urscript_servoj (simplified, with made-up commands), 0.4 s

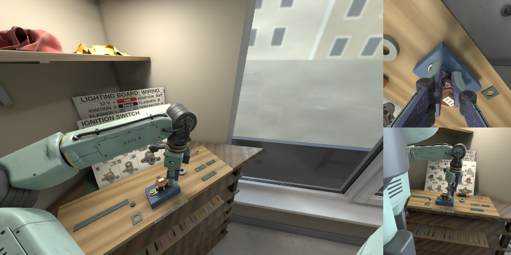R joints -39 112 67 123 -115 -104 36, 555 -139 102, 10 14 -98, -81 58 0, 12. Torso joints 587. Base. Camera 236 -44 485, 77 -43 -47, -48 -87 0
servoj([-0.6849, 1.9567, 1.1729, 2.1550, -2.0053, -1.8071, 0.6350])
rq_move(230)
set_torso([0.587])
set_base([0.000, 0.000, 0.0000])

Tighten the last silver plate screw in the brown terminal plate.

servoj([-0.6820, 2.0042, 1.2109, 2.1195, -2.0473, -1.7852, 0.4514])
set_torso([0.586])
